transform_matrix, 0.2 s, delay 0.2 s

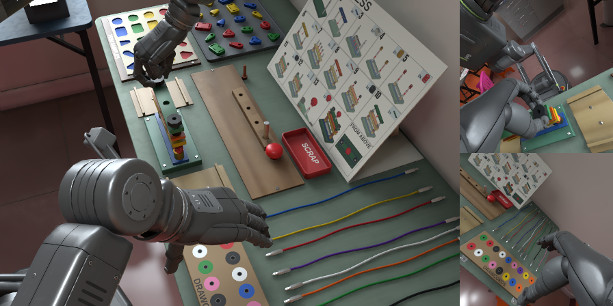R 439 -256 246, 0 0 -100, 97 25 0, 96, tips 15 -12 123, 21 106 124, 4 106 125, -13 107 122, -28 104 102. L 442 242 139, 0 0 -100, 98 19 0, 20, tips 21 -29 124, 23 -64 125, 6 -62 124, -10 -43 56, -22 -42 51. Camera 377 -574 784, 18 64 -74, 96 -28 -1
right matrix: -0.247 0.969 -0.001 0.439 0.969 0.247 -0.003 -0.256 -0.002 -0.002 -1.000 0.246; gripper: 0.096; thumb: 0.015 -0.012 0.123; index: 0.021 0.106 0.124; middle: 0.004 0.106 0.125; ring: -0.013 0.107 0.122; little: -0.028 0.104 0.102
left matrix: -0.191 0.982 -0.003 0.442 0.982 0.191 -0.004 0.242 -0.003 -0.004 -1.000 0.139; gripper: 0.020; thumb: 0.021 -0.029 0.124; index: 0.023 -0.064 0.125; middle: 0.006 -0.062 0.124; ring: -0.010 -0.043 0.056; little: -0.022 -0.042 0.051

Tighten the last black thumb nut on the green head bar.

right matrix: -0.247 0.969 0.000 0.438 0.969 0.247 -0.003 -0.256 -0.003 -0.001 -1.000 0.246
left matrix: -0.151 0.989 0.000 0.442 0.989 0.151 -0.003 0.243 -0.003 -0.001 -1.000 0.139; gripper: 0.005; thumb: 0.016 -0.039 0.122; index: 0.024 -0.059 0.124; middle: 0.006 -0.058 0.123; ring: -0.010 -0.043 0.055
